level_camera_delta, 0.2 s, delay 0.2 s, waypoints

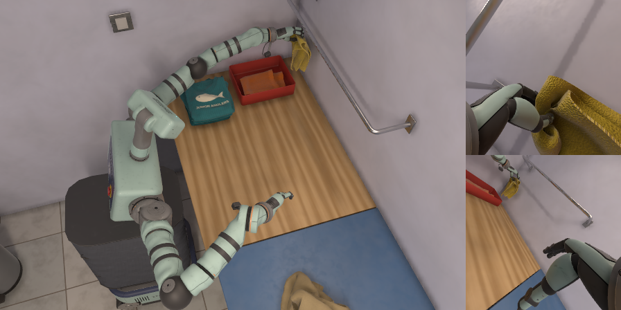R 147 1222 649, 26 94 23, 70 -34 63, 81, tips 12 -10 103, 18 89 104, 3 89 106. L 284 1187 1461, 71 62 32, -67 74 5, 9, tips 16 -34 103, 18 -55 105, 4 -56 105. Base. Camera 2265, 0 82 57, 100 0 0

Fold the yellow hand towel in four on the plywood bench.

R500500499500500500500t500501501i500499500m500500500 L500516503500500500491t500483492i499515494m500508497 B500500500
